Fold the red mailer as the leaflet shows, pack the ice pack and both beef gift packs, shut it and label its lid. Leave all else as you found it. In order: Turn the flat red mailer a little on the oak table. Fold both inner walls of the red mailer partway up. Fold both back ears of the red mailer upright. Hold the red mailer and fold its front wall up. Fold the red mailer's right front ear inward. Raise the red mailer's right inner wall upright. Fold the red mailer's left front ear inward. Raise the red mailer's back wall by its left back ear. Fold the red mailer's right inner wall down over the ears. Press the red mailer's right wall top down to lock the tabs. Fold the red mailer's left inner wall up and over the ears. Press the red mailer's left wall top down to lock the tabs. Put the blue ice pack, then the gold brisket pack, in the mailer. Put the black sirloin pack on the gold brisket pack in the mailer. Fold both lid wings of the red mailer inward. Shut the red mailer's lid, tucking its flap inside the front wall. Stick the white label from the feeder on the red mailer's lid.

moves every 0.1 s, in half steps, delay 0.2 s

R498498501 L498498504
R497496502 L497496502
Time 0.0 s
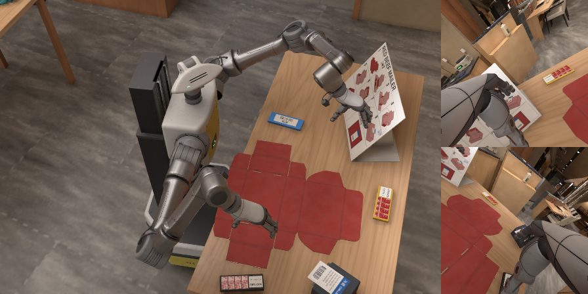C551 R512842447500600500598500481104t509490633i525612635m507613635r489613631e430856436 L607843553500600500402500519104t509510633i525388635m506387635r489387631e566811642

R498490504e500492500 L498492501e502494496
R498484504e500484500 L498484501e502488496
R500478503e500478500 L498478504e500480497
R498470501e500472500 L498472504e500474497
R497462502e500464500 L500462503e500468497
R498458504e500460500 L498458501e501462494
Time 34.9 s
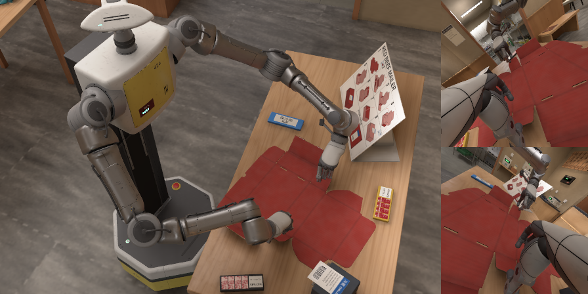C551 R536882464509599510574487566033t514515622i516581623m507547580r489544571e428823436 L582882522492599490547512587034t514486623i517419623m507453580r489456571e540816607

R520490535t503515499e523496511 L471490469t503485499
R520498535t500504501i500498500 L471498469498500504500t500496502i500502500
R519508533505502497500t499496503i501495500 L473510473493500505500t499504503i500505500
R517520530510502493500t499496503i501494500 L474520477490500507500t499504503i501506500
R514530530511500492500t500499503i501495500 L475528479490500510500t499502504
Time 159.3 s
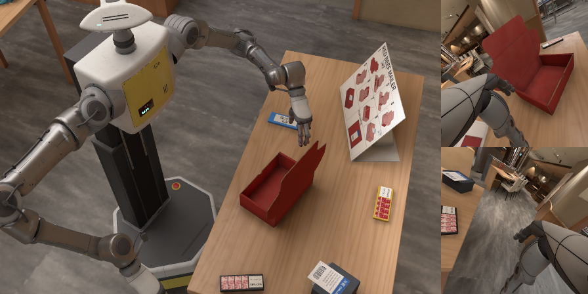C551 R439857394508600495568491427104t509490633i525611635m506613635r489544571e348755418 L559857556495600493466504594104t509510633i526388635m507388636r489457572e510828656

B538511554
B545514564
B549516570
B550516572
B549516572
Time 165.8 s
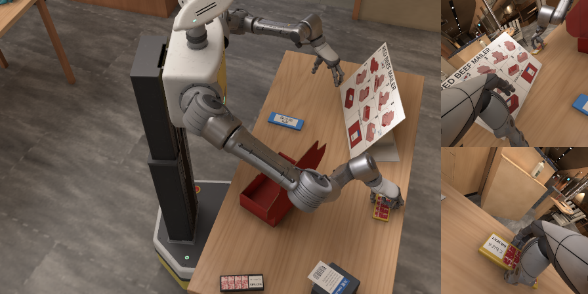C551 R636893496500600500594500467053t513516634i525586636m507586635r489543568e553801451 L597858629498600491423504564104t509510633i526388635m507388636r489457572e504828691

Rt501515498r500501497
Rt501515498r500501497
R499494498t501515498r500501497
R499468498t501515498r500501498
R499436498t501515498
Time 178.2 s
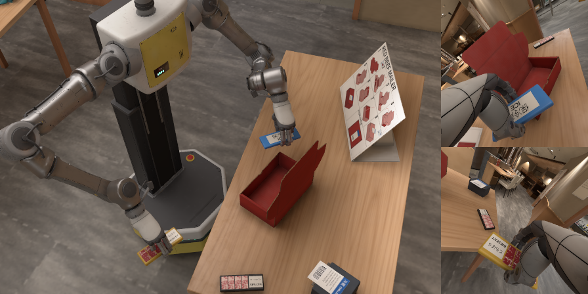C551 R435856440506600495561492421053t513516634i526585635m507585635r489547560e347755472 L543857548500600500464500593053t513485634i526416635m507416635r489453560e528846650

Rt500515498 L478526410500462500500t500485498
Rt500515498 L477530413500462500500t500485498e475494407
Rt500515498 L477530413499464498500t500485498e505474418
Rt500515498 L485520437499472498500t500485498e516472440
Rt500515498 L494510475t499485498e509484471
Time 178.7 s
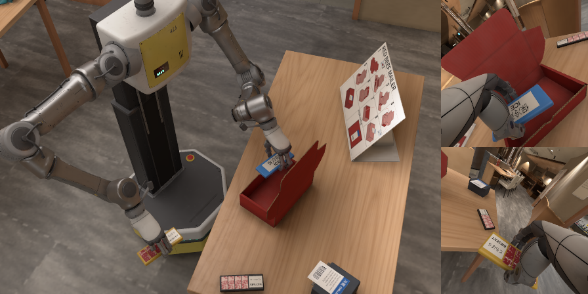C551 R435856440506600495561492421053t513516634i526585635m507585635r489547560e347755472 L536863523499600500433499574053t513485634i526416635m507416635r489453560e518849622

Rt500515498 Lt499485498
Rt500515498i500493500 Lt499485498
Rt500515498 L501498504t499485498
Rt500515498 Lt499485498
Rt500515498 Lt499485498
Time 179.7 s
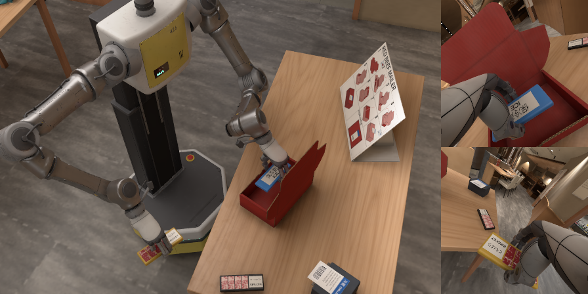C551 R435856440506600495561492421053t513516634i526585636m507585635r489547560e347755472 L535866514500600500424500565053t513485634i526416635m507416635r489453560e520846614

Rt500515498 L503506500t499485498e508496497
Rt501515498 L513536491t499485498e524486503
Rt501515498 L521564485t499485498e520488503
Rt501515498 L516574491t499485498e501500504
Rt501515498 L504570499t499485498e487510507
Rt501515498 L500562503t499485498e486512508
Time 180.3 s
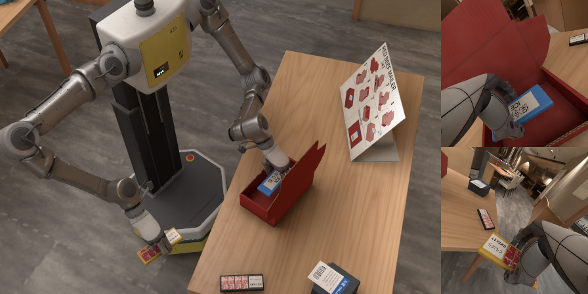C551 R435856440506600494561492421053t513516634i526585636m507585635r489547560e347755472 L537874512500600500424500565053t513485634i526416635m507416635r489453560e523844615

Rt501515498 L498552504t499485498e488510504
Rt501515498 L498540504t499485498
Rt501515498 L500530503t499489499i500506499m500505499
Rt501515498 Lt500497500i500502500m500502500
Rt501515498 L500502503t500501500i500499500m500499500
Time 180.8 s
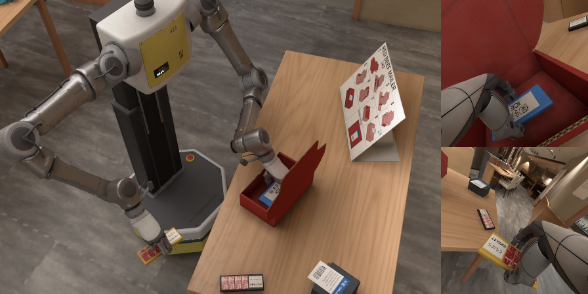C551 R435856440506600494561492421053t513516634i526585636m507585635r489547560e347755472 L538890512500600500424500565053t513485634i526416635m507416635r489453560e520847617

Rt501515498
Rt501515498 Li500499500m500499500
Rt501515498 Lt500501500i500499500m500499500
Rt501515498 Lt500503500i500497500m500496500
Rt501515498 Lt499507500i500493500m500492500r500502504
Rt501515498 Lt499507500i500490500m500491500r500501505
Rt501515498 Lr500501506
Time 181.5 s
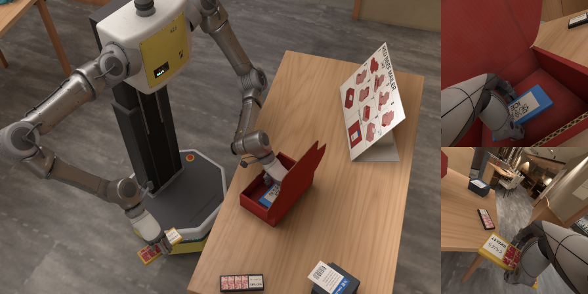C551 R435856440506600495561492421053t513516634i526585636m507585635r489547560e347755472 L538892511500600500424500565059t512488634i526413635m507413635r489453560e519847617

Rt501515498 Lt500501500m500497500r500501506
Rt501515498
Rt501515498 Lm500499500r500502504
Rt501515498 Lr500501502
Rt501515498
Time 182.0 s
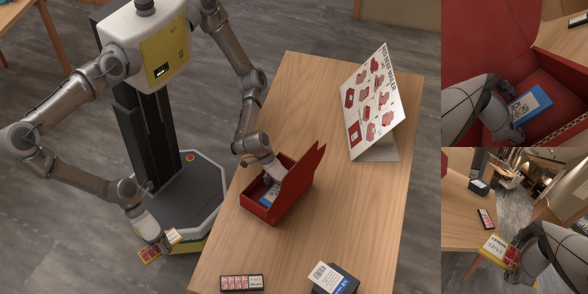C551 R435856440506600495561492421053t513516634i526585636m507585635r489547560e347755472 L538892511500600500424500565074t511495634i526404635m507404635r489455569e519847617

Rt501515498
Rt501515498
Rt501515498
Rt501515498
Rt501515498
Rt501515498
Rt501515498
Rt501515498 L498496504
Rt501515498
Rt501515498
Rt501515498
Rt501515498
R521498519500498500500t501515498 L500478503
R556502544501496502500t501515498 L500448503
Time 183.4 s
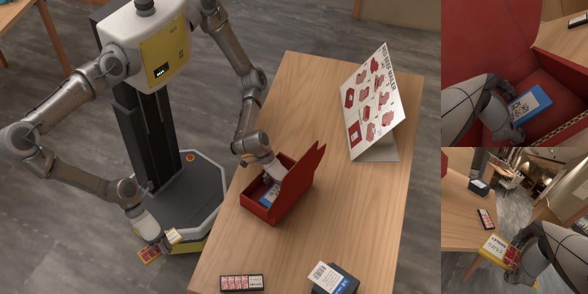C551 R435856440506600495561492421053t513516634i526585636m507585635r489547560e347755472 L538892512500600500424500565075t511494634i526404635m507404635r489457571e519847618

R577504560501496502500t501515498 L501426504
R584506566500496503500t501515498 L497418507e520482486
R584506566500496503500t501515498 L494418516e521484492
R583504564501494502500t501515498 L493422527e518488502
R581504565500494500500t501515498 L508438549500502500500e523494525
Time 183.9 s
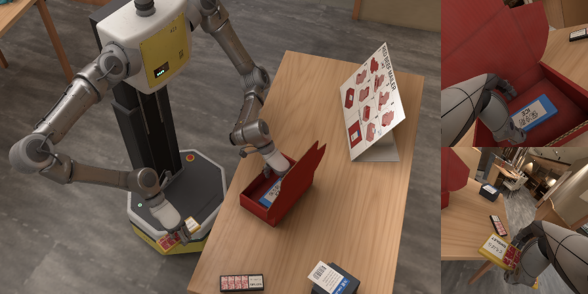C551 R452858453505600495563493423053t513516634i526585636m507585635r489547560e356763467 L537876512500600500424501565075t511494634i526404635m507403635r489457571e522845617

R581504565500494500500t501515498e584544477 L534458572499506498500e532496556
R584504566501494502500t501515498e591542479 L552474586499508498500e537496579
R584504566501496502500t501515498e596542486 L560482590498508497500e536492588
R583506564501496502500t501515498e596540490 L560484590498508497500e531488591
R581506565501494502500t501515498e596538497 L560484590500506497500e528482591
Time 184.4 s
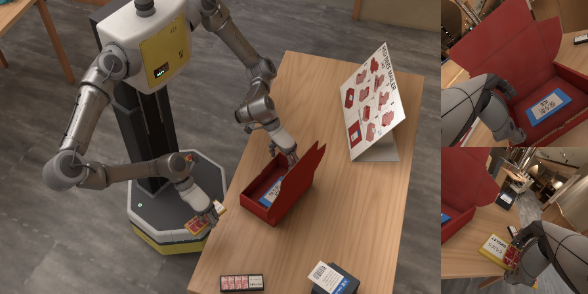C551 R475860469504600497567495426053t513516634i526585636m507585635r489547560e377775460 L544863529502600498427502568075t511494634i526404635m507403635r489457571e529844628

R580504563500494500500t501515498e598536503 L558484589500506497500e526478592
R580504563500496500500t501515498e599534508 L558484589498508497500e521474595
R583504564501494502500t501515498e601532514 L560484590498508497500e518470598
R583504564501494502500t501515498e600528519 L560484590498506497500e514464596
R581506562501496502500t501515498e597528526 L558486589498506497500
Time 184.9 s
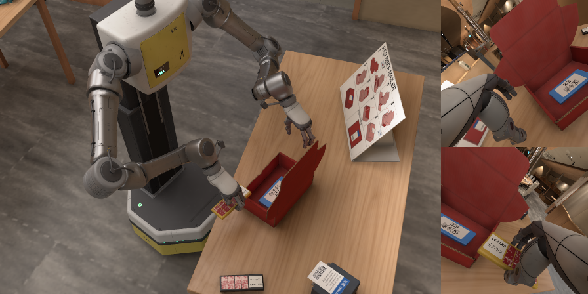C551 R497863486502600498571497429053t513516634i526585636m507585635r489547560e403785460 L561859552505600496432506573075t511494634i526404635m507403635r489457571e536839655

R580506563500496500500t501515498e595524530 L557484587498508497500
R580506563500494500500t501515498e592520535 L541486564499506498500
R579504562500494500500t501515498e591518541 L515492528
R579504559503496500500t501515498e586516544
R579506559503496500500t501515498e584514548
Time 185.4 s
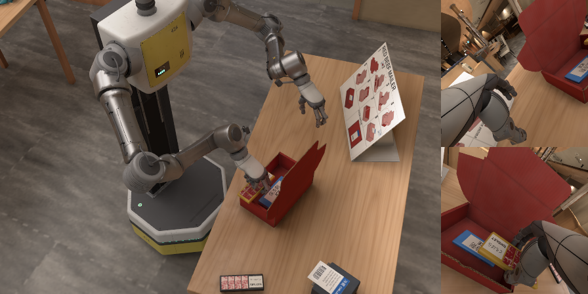C551 R520865504501600499574499433053t513516634i526585636m507585635r489547560e429792467 L575856573507600494437509577075t511494634i526404635m507403635r489457571e538828679

R557502545500496500500t501515498
R522498521t501515498
Rt501515498 L496496501
Rt501515498
Rt501515498
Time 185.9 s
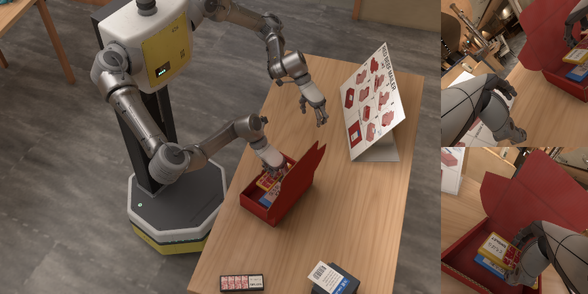C551 R535866515499600499576500435053t513516634i526585636m507585635r489547560e447795477 L575856573506600494437509577075t511494634i526404635m507403635r489457571e539828680

Rt501515498
Rt501515498
R496498498t501515498 L497500500
Rt501515498
R496498498t501515498 L496498498
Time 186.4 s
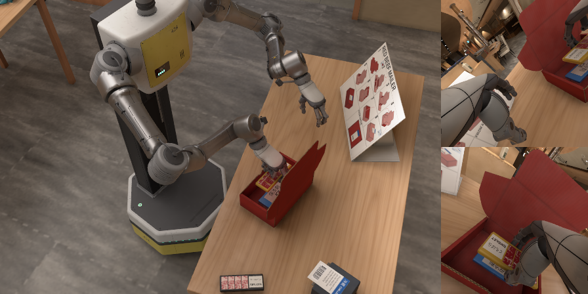C551 R535866514500600499576500435053t513516634i526585636m507585635r489547560e447795477 L575856573506600494437509577075t511494634i526404635m507403635r489457571e539828680

Rt501515498
Rt501515498
R500504497t501515498
R509530489t501515498
R516558484t501515498
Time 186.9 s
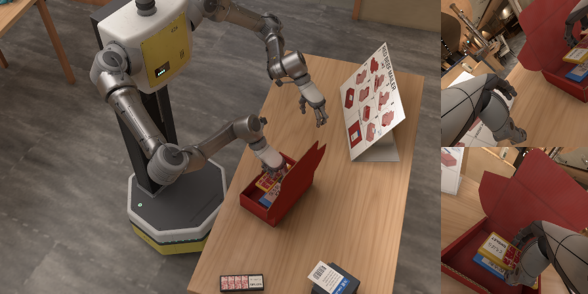C551 R535866514500600499576500435053t513516634i526585636m507585635r489547560e446795477 L575856573506600494437509577075t511494634i526404635m507403635r489457571e539828680

R511568487t501515498e504536519
R502564496t501515498e503534518
R497552500t501515498e499532516
R496542501t501515498e498528514
R497532500t501515498e498520511
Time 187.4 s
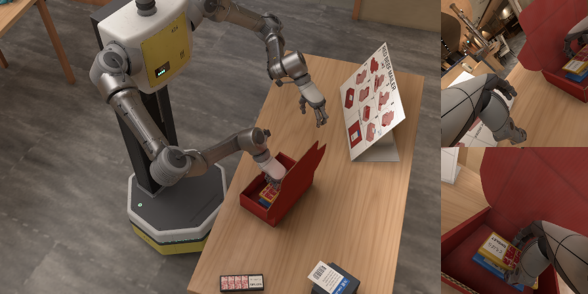C551 R537882511499600500576500435053t513516634i526585636m507585635r489547560e447802480 L575856572506600494437509577075t511494634i526404635m507403635r489457571e538828680

R496524501t500511499i500495500m500494499e500516510
R497510500t500503500i500498500m500498500e501508504
R498502501t500499500i500501500m500501500e501502502
hold
Ri500501500m500501500
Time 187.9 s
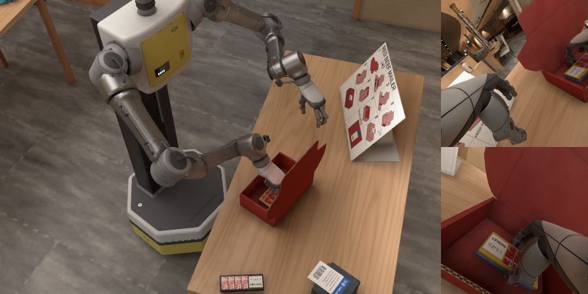C551 R537889511500600499576500435055t513515634i526586636m507586635r489547560e447807483 L575856573506600494437509577075t511494634i526404635m507403635r489457571e538828680

Rt500499500i500501500m500501500
Rt500497500i500503500m500504500
R497498500t499493500i500507500m500507500r500498503
Rt499492500i500509500m500508500r500497507
Rr500497507
Rm500503500r500499506
Rr500500504
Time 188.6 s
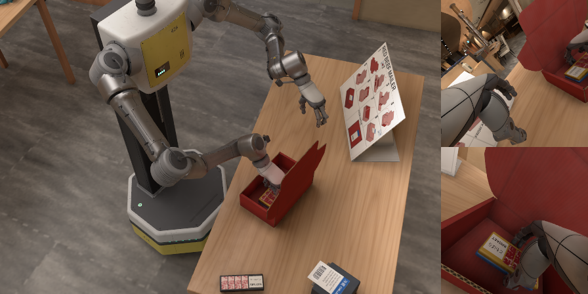C551 R537889511500600499576500435072t511507634i526595636m507595635r489544565e447807483 L575856573506600494437509577075t511494634i526404635m507403635r489457571e539828680

Rr500500503
hold
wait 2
R497466500
R497434500
R495420503e502454479
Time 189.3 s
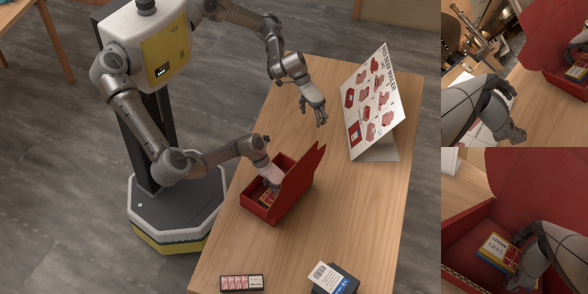C551 R537889511500600499576500435075t511505634i526597636m507596635r489543571e447807483 L575856573506600494437509577075t511494634i526404635m507403635r489457571e539828680

R486420505t500498500i500502500m500503500e501452477
R471430501500504500500t499495500i500505500m500505500e490460475
R451446490501508502500m500505500e475470471
R432464467501514502500e453480465
R417482446500520500500e433490462
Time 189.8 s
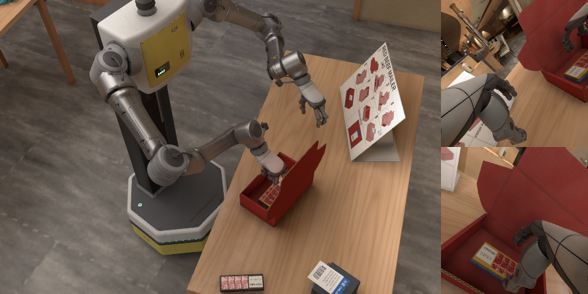C551 R535870512500600499575499434080t511503634i526599636m507599635r489543571e445797477 L575856573506600494437509577075t511494634i526404635m507403635r489457571e538828680

R410492436500522500500e424492463
R412494435500522500500e424490466
R416496434501522502500e425488470
R421496434501522502500e427484474
R428498431500522503500
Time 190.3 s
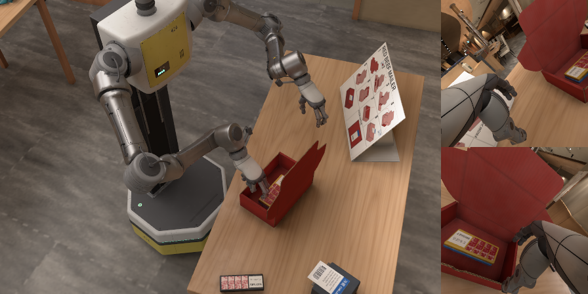C551 R514865498501600500563499422086t510500634i526601636m507602635r489543571e428793467 L575856572506600494437509577075t511494634i526404635m507403635r489457571e538828680

R439500428498522501500
R451502424500522500500
R460504420500522500500e459482490
R471508418498522501500
R483508414498522501500
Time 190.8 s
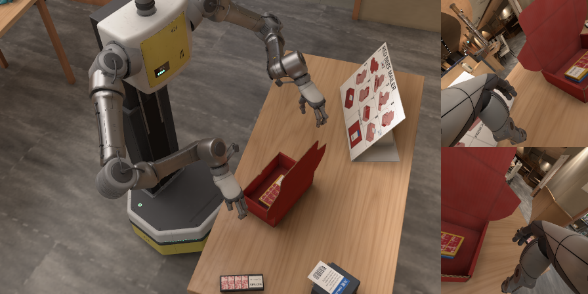C551 R497864479501600500546500411086t510500634i526602636m507602635r489543571e409790461 L575856572507600494437509577075t511494634i526404635m507403635r489457571e539828680

R493512411500522500500
R503512407500522500500
R510516404499522498500e518500502
R518516401497522500500
R523516402497520500500
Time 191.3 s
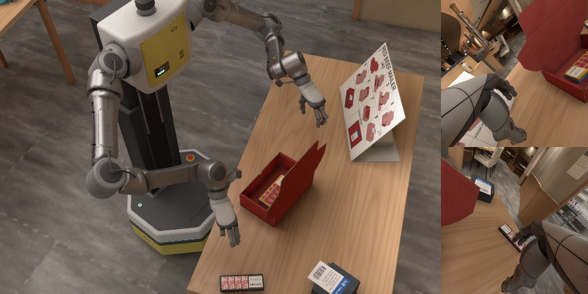C551 R493868455500600501526501403086t510500634i526602636m507602635r489543571e404787460 L575856572507600494437509577075t511494634i526404635m507403635r489457571e538828680

R525518404497520500500
R523518402497522500500
R521516409499520498500e559516514
R514508443499512498500
hold
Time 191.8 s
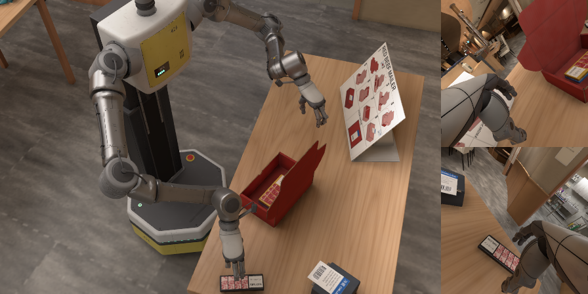C551 R499873428499600501506501400086t510500634i526602636m507602635r489543571e413790462 L575856572507600494437509577075t511494634i526404635m507403635r489457571e538828680

hold
R498496504497500500500
R498504501
R498536501
R496568501
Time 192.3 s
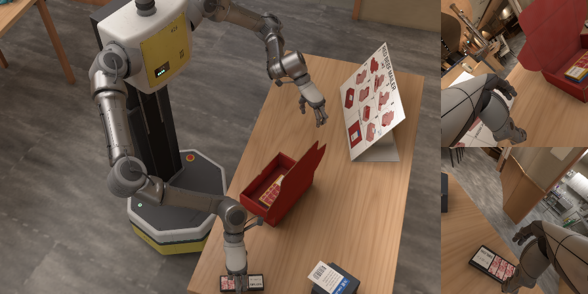C551 R500874420500600500501500400086t510500634i526602636m507602635r489543571e418791463 L575856572507600494437509577075t511494634i526404635m507403635r489457571e538828680

R497570502
R497558502
R497542502
R497530502e517518513
R498514501
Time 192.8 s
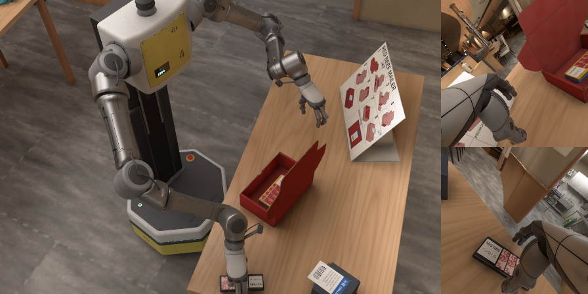C551 R500889420500600500501500400086t510500634i526602636m507602635r489543571e421800467 L575856572507600494437509577075t511494634i526404635m507403635r489457571e538828680

hold
hold
Rt500501500m500498500
Rt501504500i500496500m500495500
Rt501508500i500493500m500491500
Rt502510500i500490500m500489500
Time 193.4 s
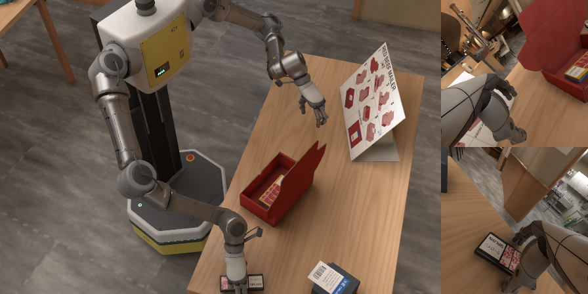C551 R500893420500600500501500400085t510500634i526601636m507601635r489543571e422802469 L575856572507600494437509577075t511494634i526404635m507403635r489457571e538828680

Rt502510500i500490500m500489500
Rt502510500i500490500m500489500
Rt500499500i500489500m500489500
Ri500489500m500489500
Rt500501500i499500500m500500499
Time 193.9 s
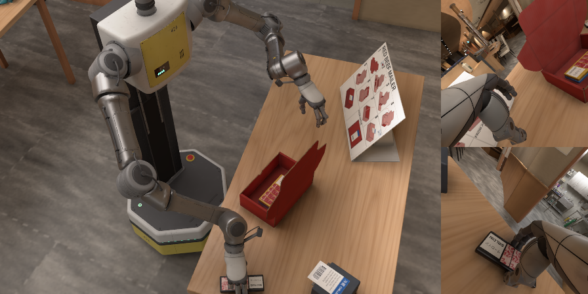C551 R500893420500600500501500400056t513514634i526587636m507586635r489543571e422802469 L575856572507600494437509577075t511494634i526404635m507403635r489457571e538828680

Rt501510499i499501499m500501499r500500499
Rt502517499i499500499m500499499r500500497
Rt501518498i500496499m500495499
Rt501515499m500494499r500500497
Rt501515498i500492499m500491498r500500497
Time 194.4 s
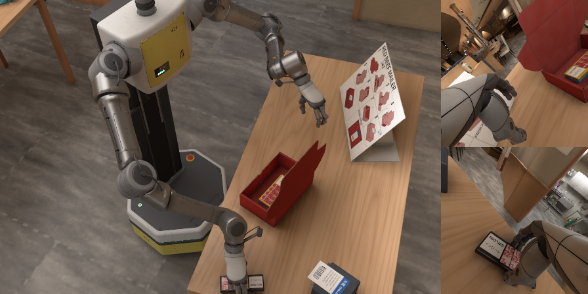C551 R500893420500600500501500400054t513514634i525584635m507584635r489543569e422802469 L575856572507600494437509577075t511494634i526404635m507403635r489457571e538828680

Rt501515498r500500497
Rt501515498r500500497
Rt501515498r500501497
Rt501515498r500501497
Rt501515498
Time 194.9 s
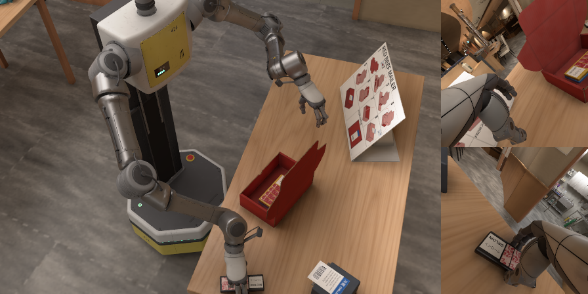C551 R500893420500600500501500400053t513514634i526584635m507584635r489543564e422802469 L575856572507600494437509577075t511494634i526404635m507403635r489457571e538828680

Rt501515498r500501498
Rt501515499
Rt501515499r500501499
R498498504t501515498r500502499
Rt501515498
Rt501515498
Rt501515498
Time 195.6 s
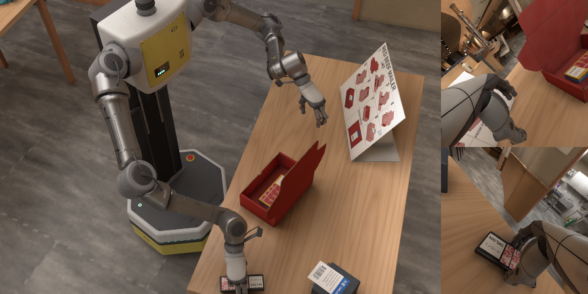C551 R500893421500600500501500400053t513514634i526584635m507584635r489546560e422802469 L575856572507600494437509577075t511494634i526404635m507403635r489457571e538828680

Rt501515498
R498482501t501515498
R498452501t501515498
R498428504t501516498
R496422508t501516498
R493432522500498500500t501515498e484458482
R489446540501492502500t501515498
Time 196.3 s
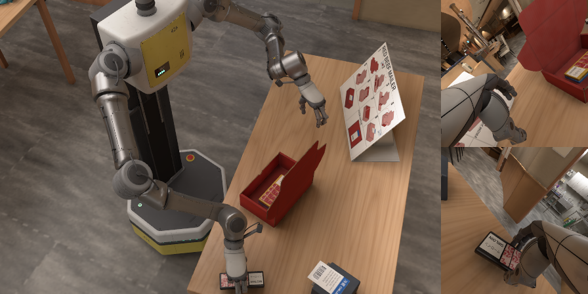C551 R500885421500600499501499400053t513514634i526584635m507584635r489547560e419798466 L575856572507600494437509577075t511494634i526404635m507403635r489457571e538828680

R484460560501486502500t501516498
R479472581502482499500t501516498
R475476596502480499500t501516498
R474480602501478502500t501515498e473484493
R479480601501478502500t501515498
